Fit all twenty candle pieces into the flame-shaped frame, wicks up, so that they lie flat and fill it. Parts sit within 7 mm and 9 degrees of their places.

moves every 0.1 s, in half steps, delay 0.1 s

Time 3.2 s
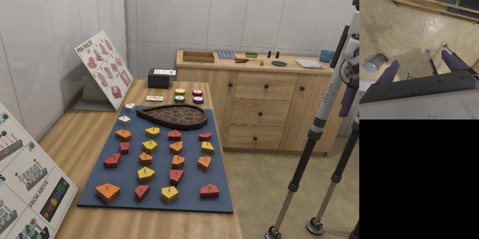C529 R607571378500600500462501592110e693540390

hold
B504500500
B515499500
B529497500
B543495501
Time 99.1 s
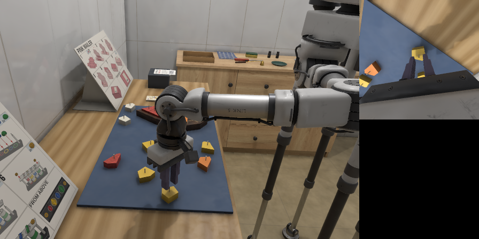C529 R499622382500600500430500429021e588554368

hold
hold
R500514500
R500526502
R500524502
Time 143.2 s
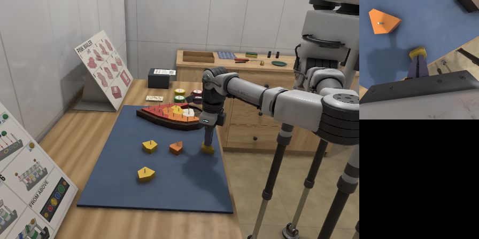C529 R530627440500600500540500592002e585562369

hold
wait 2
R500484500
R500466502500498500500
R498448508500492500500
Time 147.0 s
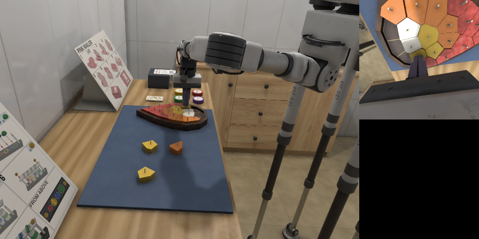C529 R511622507500600500400500495001e530543420

hold
R500502500
hold
hold
R500502500500500500512
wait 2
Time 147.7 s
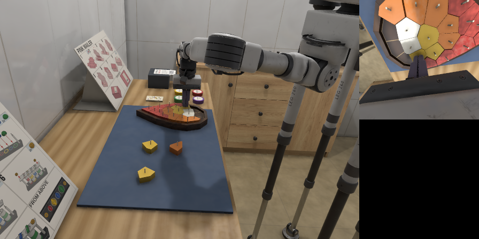C529 R511622507500600500400500495001e530544420

hold
hold
hold
R500492500
R500478500
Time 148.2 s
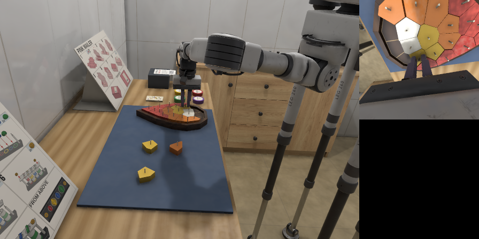C529 R511623507500600500400500495013e530544420

R498468496
R496468488500504500500
R491476472500510500507
R486484450500516500500
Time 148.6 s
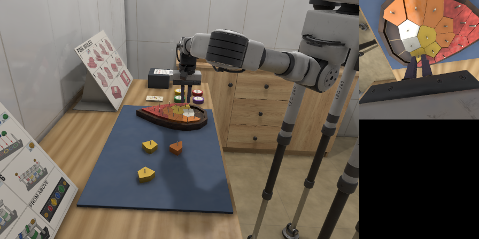C529 R511617506500600500400500497013e531541419

R479492427500526500500
R472496403500534500500
R470498389500540500500
R468500385500540500500
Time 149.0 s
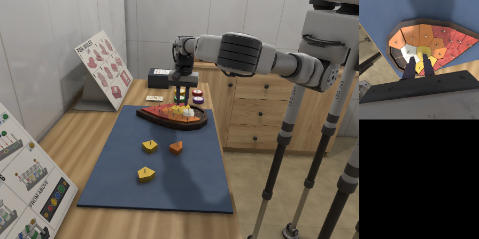C529 R506615490500600500401500515020e538542407

R468502385500540500500
R468502385500542500500
R468500385500542500500
R468500385500540502500
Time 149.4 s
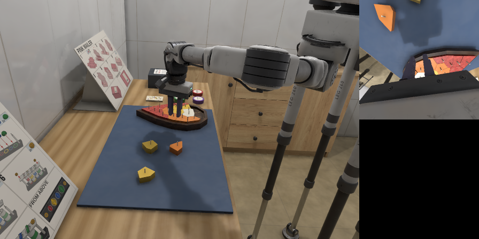C529 R499615465500600500410500544020e550545391

R468500385500542502500
R466500385498542500500
R466500385498540500500
R468502385500540502500
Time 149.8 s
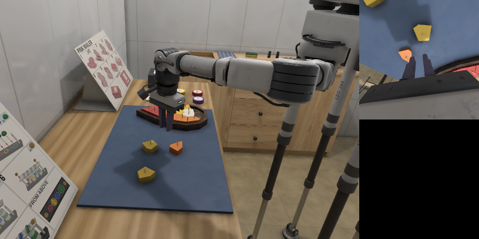C529 R492615440500600500427500569020e561548382

R468504385500542502500
R468506385498542500500
R470514395498538500500
R475522415500530502500
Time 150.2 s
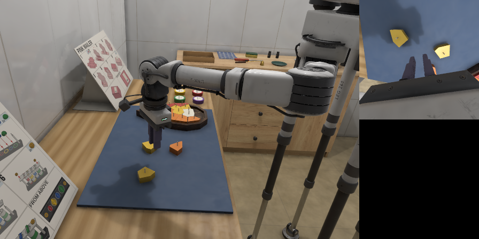C529 R486615415500600500451500587020e567551377

R482524441500522502500
R489522464498514500500
R495518482
R498510494
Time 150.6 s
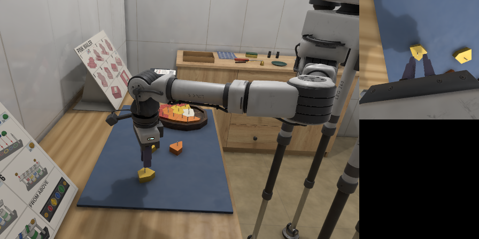C529 R482620401500600501467500594020e568555376

R500504500
hold
hold
R500500500
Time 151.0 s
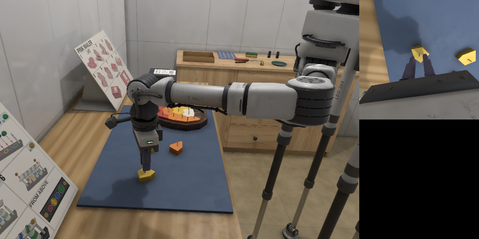C529 R481621401500600500468500595020e568556376

hold
R500506500
R498518500
R498524500
R500520500
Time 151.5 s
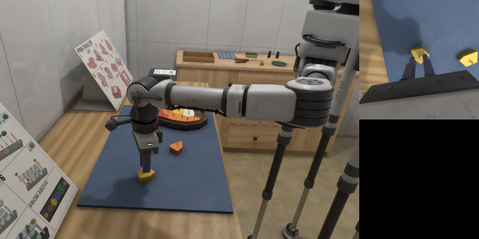C529 R481624401500600500468500595020e568557376

R500512500
hold
hold
R500500500500502500480
hold
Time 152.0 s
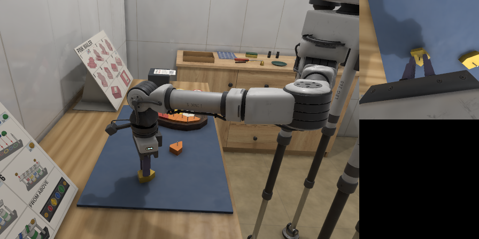C529 R481626401500600500468500595020e568558376

hold
hold
hold
hold
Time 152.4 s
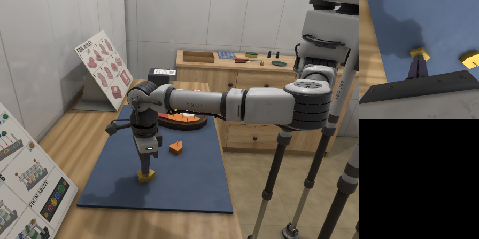C529 R481626401500600500468500595001e568558376

R500484500
R500466502
R502448508500498500500
R509440516500496500500
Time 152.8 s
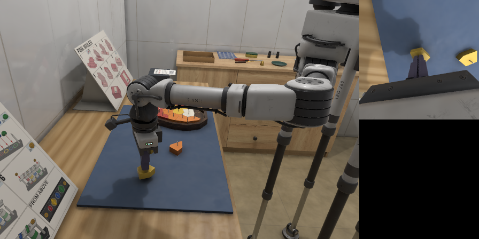C529 R481621401500600500468500595001e568557376

R519444535500492500500
R530458557500490500500
R541474581500486500500
R550488598500482500500
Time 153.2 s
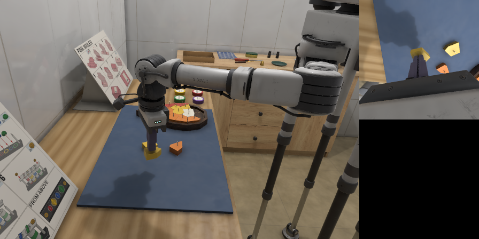C529 R486611410499600500462500593001e570550376

R554496608502480498500
R556498610502480498500
R556500610500480500500
R556500608500480500500
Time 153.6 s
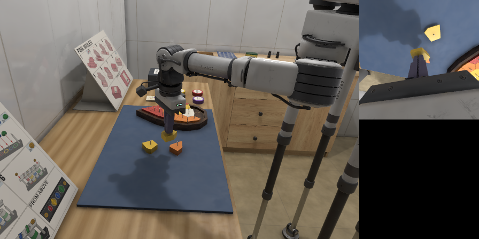C529 R498610433500600500449500586001e569546377

R554500608502480498500
R554500608502480498500
R554498608502480498500
R556498608500480500500
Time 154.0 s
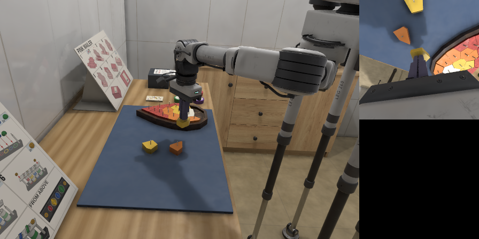C529 R509610457500600500437500578001e562542382

R556500608500480500500
R554500604502482498500
R545504588502484498500
R535510569500486500500
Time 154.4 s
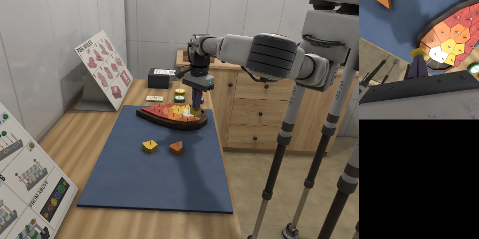C529 R521610480500600500427500568001e551538393

R522518543
R513522524502496500500
R506520510
R500514504
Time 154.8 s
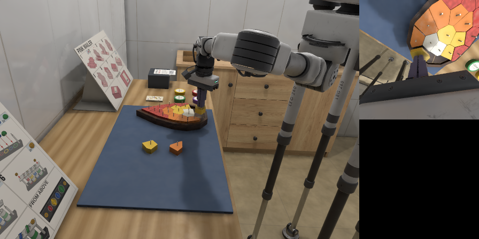C529 R525614488500600500423500564001e544538401

R500508500
R500504500
hold
hold
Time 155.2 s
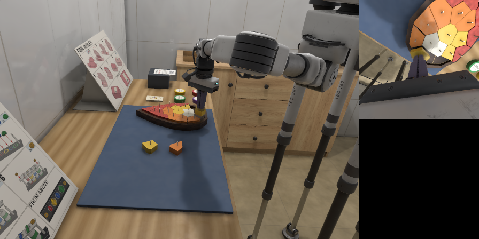C529 R525616488500600500423500564001e543539401

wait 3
R498504500
R498508500500502500500
R500514500
R500516500
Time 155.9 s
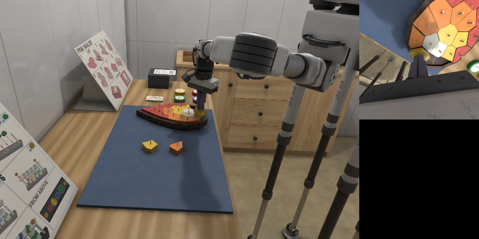C529 R525617488500600500423500564001e543540401

R498512500
R496508498
R498512498
R502518498
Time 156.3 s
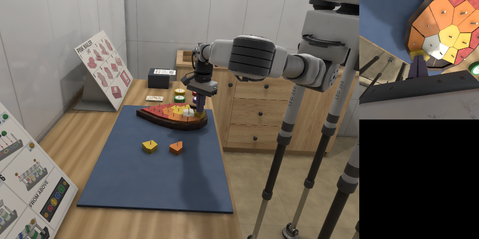C529 R525619488500600500424500564001e542541401

R502516498
R502512498500500500512
hold
hold
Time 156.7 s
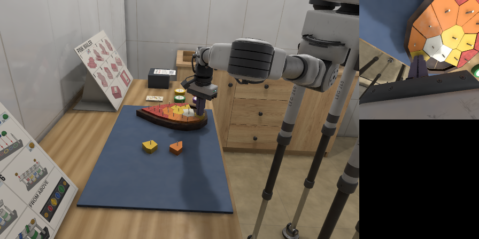C529 R525623488500600500424499564001e542543401

hold
hold
hold
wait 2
R500486500
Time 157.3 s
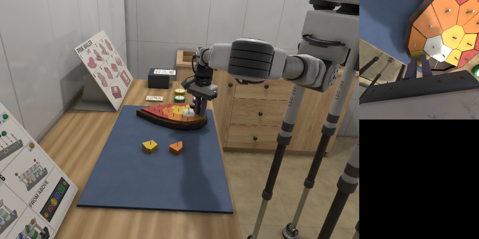C529 R525623488500600500424500564013e542543401

R498472498
R494468494498502500500
R487472486498508500507
R475480473500516500500
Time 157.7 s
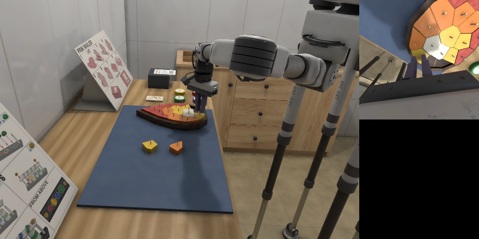C529 R525618487500600500424500565013e543540401

R462488455500524500500
R446496436500534500500
R433500422500544500500
R427500417500546500500
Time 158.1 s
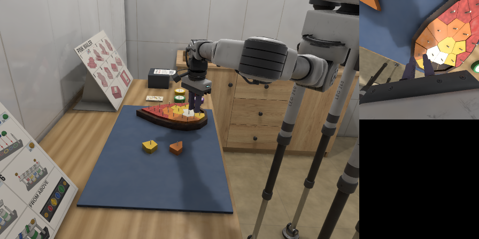C529 R517615478500600500437500577020e548541394

R425500417500546500500
R425502417500548502500
R427502415500548502500
R427506415500548502500
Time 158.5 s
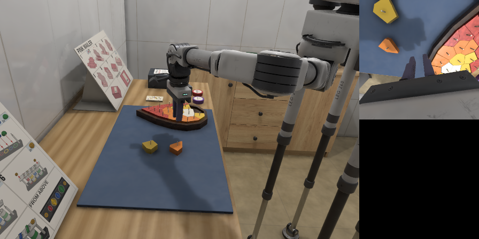C529 R501615460500600500467500594020e554546387

R429510419500546502500
R439518432498540500500
R452522448498530500500
R469524467500520502500
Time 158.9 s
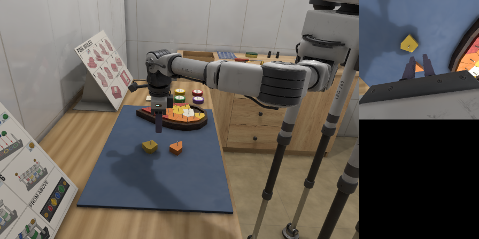C529 R486617443500600500499500600020e556551385

R483522481500512502500
R494514492
R498506500
R500502500
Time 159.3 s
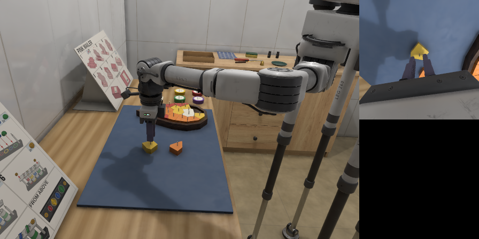C529 R482621437500600500509500600020e555554385

hold
hold
hold
R500512502
R500524502
